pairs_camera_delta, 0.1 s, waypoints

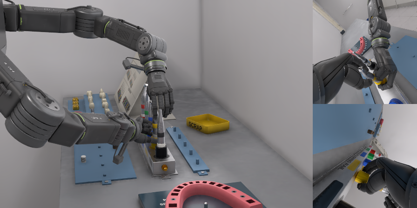R 3 103 1451, 86 29 41, -36 -22 91, 22, tips 13 22 104, 21 58 106, 6 56 105, -8 34 48, -18 35 44. L -2 28 1432, 3 96 27, -19 -26 95, 21, tips 13 -22 104, 18 -55 106, 3 -56 106, -11 -58 102, -23 -59 92. Base. Camera 514, -3 -97 -25

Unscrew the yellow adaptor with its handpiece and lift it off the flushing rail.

R: position x=+0 y=+1 z=-1 rotation rx=-0.2 ry=-5.7 rz=-1.4 grip=-15 thumb thumb_x=+2 thumb_y=+20 thumb_z=-7 index index_x=-2 index_y=-11 index_z=-3 middle middle_x=-1 middle_y=-9 middle_z=-4 ring ring_x=+0 ring_y=+0 ring_z=+0 little little_x=+0 little_y=+0 little_z=+0 | L: position x=-1 y=+0 z=-1 rotation rx=-0.2 ry=+20.8 rz=+5.3 grip=-5 thumb thumb_x=+0 thumb_y=-3 thumb_z=+0 index index_x=+0 index_y=+4 index_z=+0 middle middle_x=+0 middle_y=+4 middle_z=+0 ring ring_x=+0 ring_y=+2 ring_z=+0 little little_x=+0 little_y=+3 little_z=+0 | base forward=+1 left=+0 turn_left=+0.0
